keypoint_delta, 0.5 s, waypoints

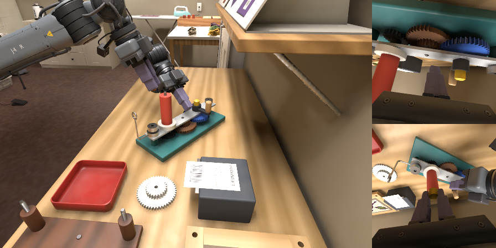R -92 213 536, 43 90 -5, 11 0 99, 19. L 5 312 593, 53 61 -59, 74 0 67, 0. Base. Camera 409, 0 54 84, 100 0 0

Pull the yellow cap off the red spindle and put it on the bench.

R419590522506501539494500502 L552430490468573613428573551 B500500500
